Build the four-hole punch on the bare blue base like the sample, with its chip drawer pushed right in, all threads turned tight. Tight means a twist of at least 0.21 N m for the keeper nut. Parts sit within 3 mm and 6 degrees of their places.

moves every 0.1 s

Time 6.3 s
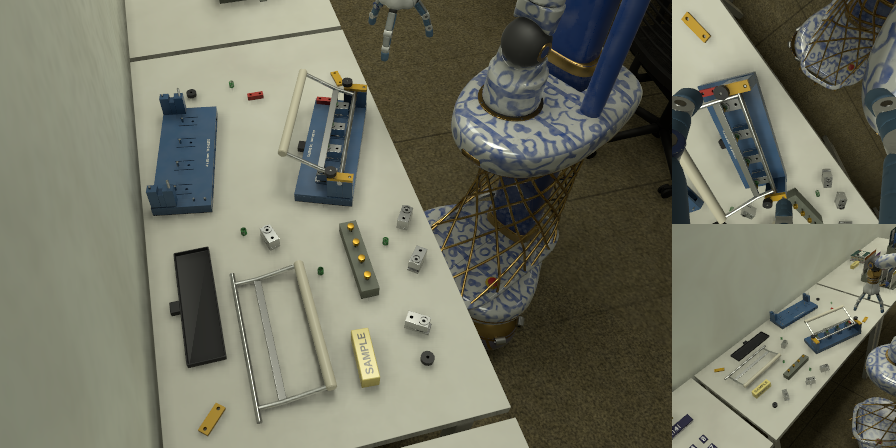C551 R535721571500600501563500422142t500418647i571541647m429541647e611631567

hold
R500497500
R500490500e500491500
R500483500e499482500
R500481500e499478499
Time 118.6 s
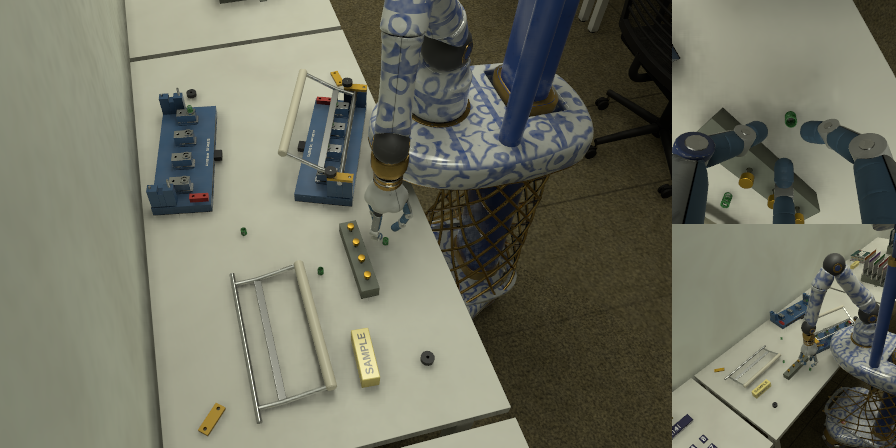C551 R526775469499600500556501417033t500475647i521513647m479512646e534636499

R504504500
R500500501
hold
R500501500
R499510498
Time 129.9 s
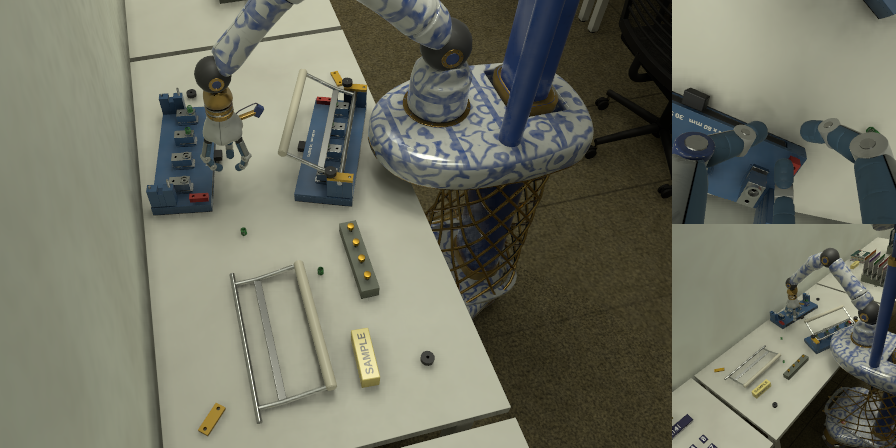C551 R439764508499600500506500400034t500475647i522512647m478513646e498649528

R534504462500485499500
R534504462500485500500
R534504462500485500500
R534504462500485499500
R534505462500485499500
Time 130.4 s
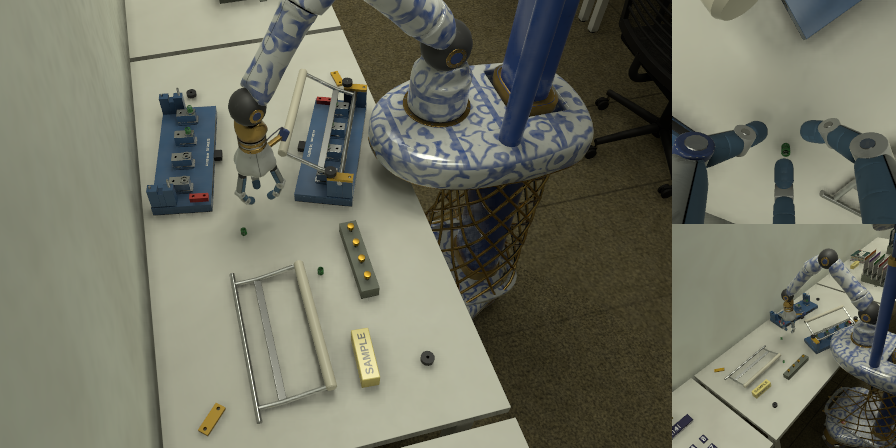C551 R458767486500600500535501406034t500475647i522512647m478513646e504645518

R533504462500485500500
R533504462500485500500
R534504462500485499500
R533504462499486499500
R533505463499485500500
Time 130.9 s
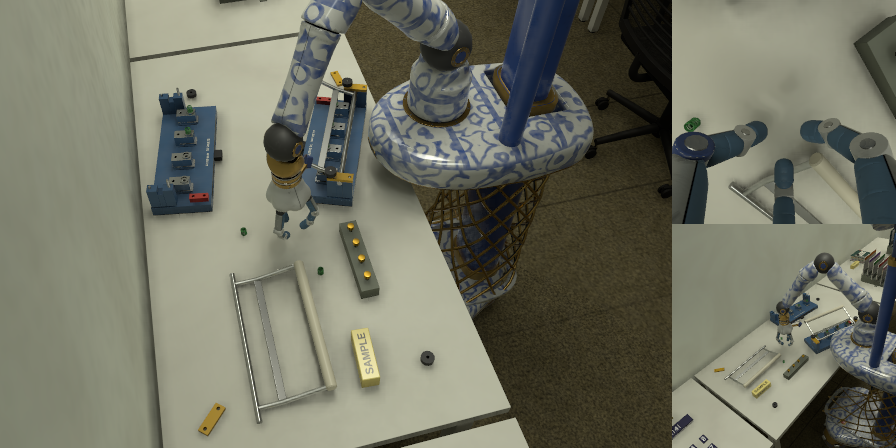C551 R476769465500600500560500420034t500475647i522512647m478513646e509646508

R532506465500486500500
R528508468500488500500e509507477
R522512475500490500500
R515514483500493500500
R507509491
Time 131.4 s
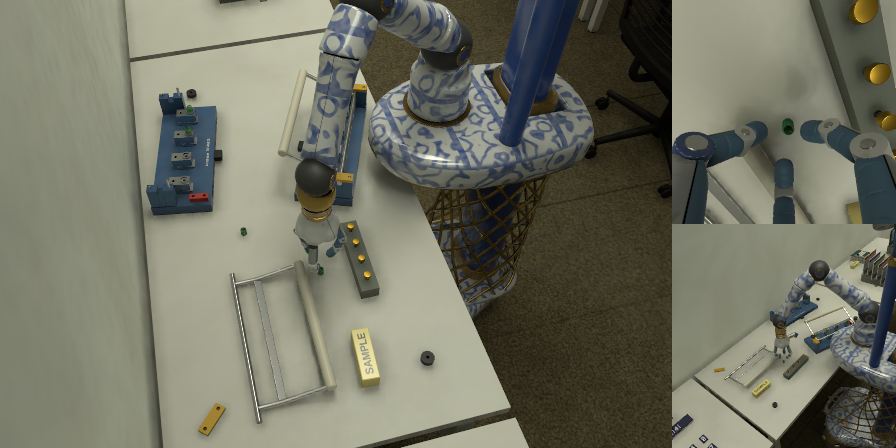C551 R489774450500600501575501434034t500475647i522512647m478513646e513650496

R502502497499499500500
hold
R500500501
R500502500
R500510500
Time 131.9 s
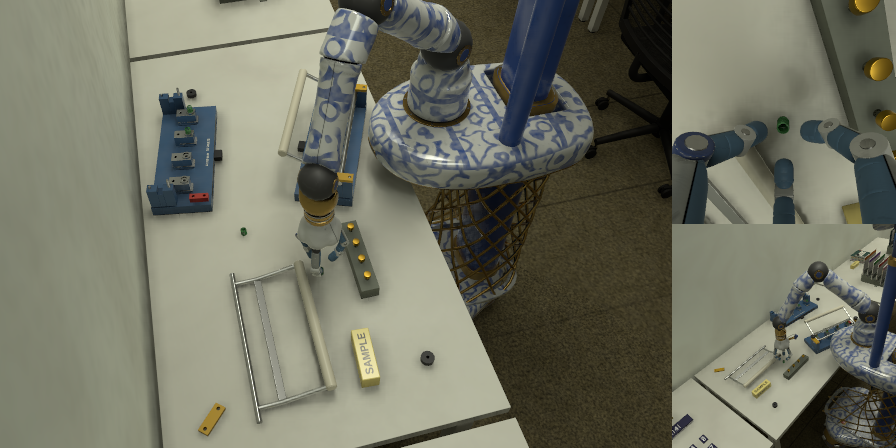C551 R491776448500600500577500436034t500475647i522512647m478513646e513651495

R500519500
R499520500
R500515500
R500507500
hold
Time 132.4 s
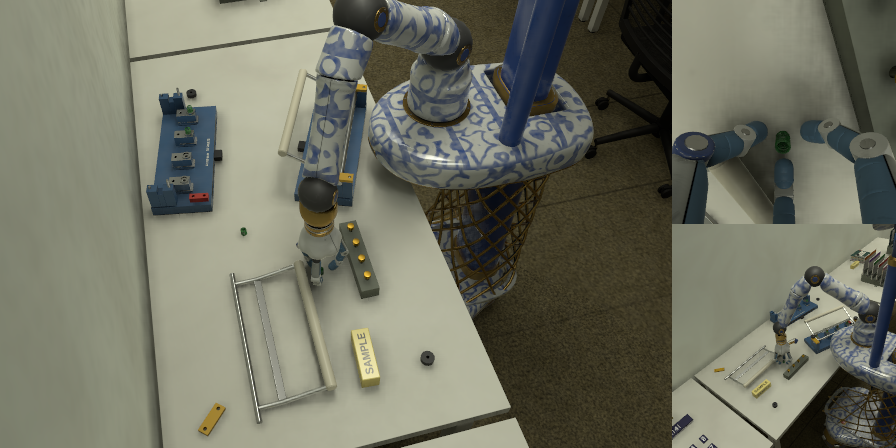C551 R491784448500600500577500436034t500475647i522512647m478513646e510656492

hold
Rt500503500i497499500m502499500
Rt500505500i495498500m504498500
Rt500505500
Rt500505500i495497500m504498500
Rt500505500i496497500m504498500
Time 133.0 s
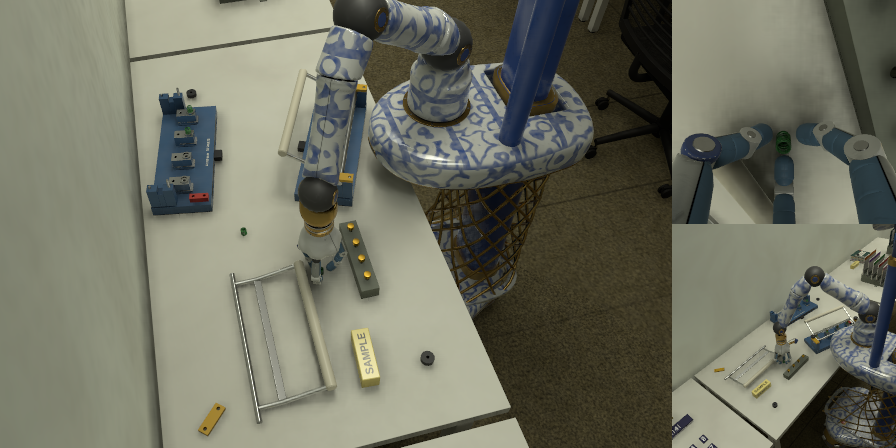C551 R490784448500600500577500436024t500481647i517510647m482511646e510656492

Rt500505500i496497500m504498500
Rt500505500i495497500m504497500
Rt500505500i495497500m504497500
Rt500505500i495497500m504497500
Rt500505500i495497500m504498500
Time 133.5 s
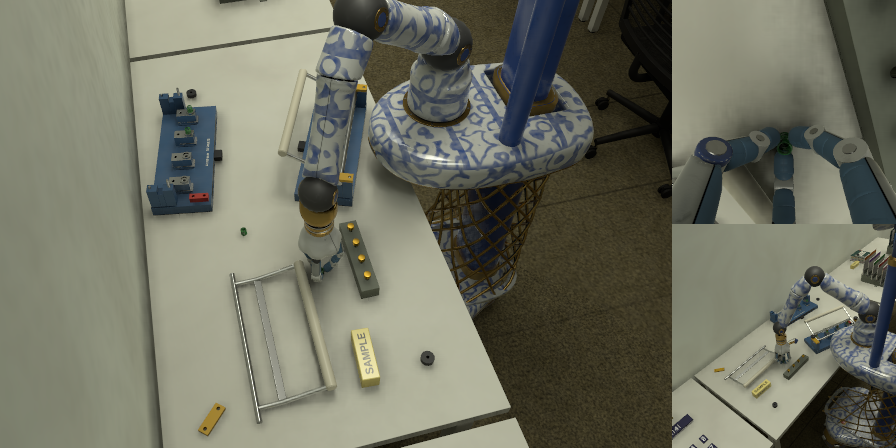C551 R490784448500600500577500436011t500488647i511507647m487508647e510656492

Rt500502498i496498497m504498498
Rt500505496i492495494m508496495
Rt500508495i488493492m512493493
Rm511494494
R500499500i489494494
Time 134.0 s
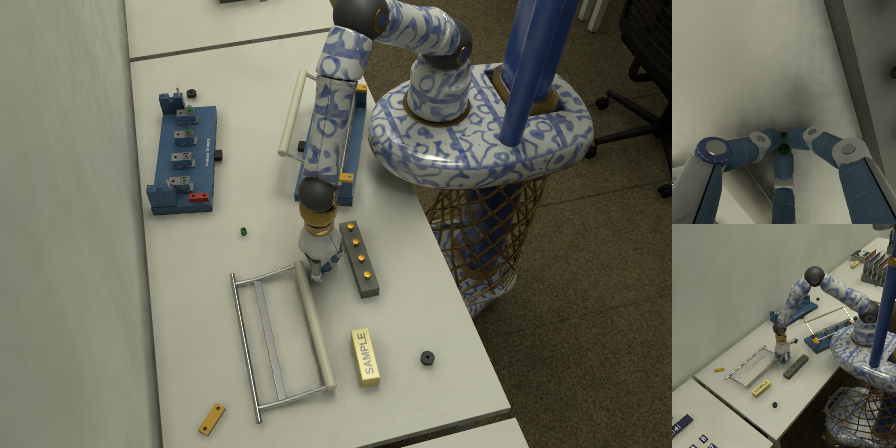C551 R490784448500600500577500436009t500488646i510506646m488507646e510656492

R500494500
R500489500
R500486501
R500486500
R500491500
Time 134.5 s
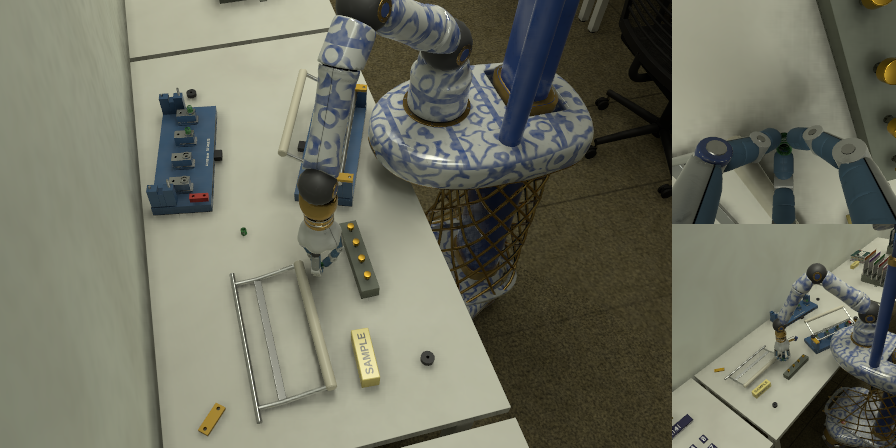C551 R490779448499600500577501436009t500488646i510506646m488507646e512652494

hold
hold
hold
R491485506500504500500
R481472514500509501500
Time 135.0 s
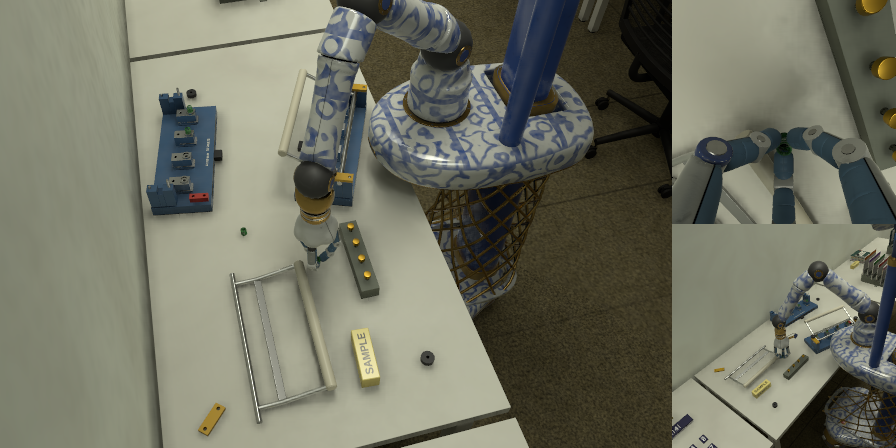C551 R488774450499600500574501432009t500488646i510506646m488507646e512650497

R474474521499513503500
R468482523499515503500
R462488526499518503500
R459493529499519504500
R460495529499519504500
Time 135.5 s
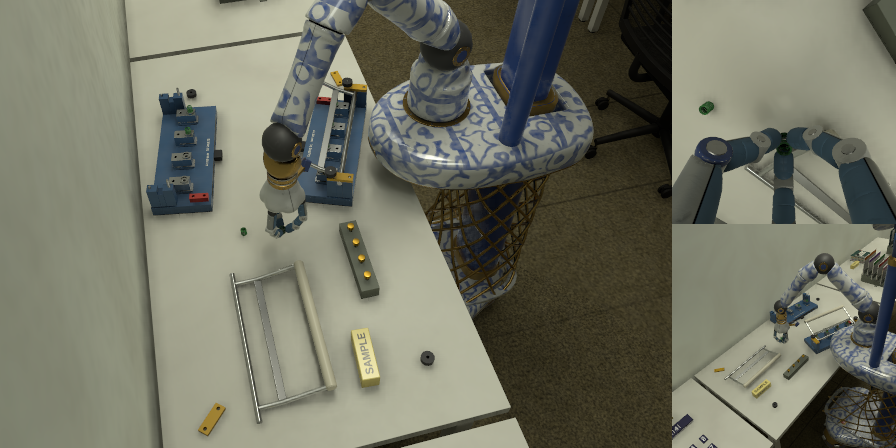C551 R468766464493600499548503412009t500488646i510506646m488507646e511645506

R459496529499519504500
R458496530498520504500
R458496530497520505500
R460496530497519505500
R459496530497519504500
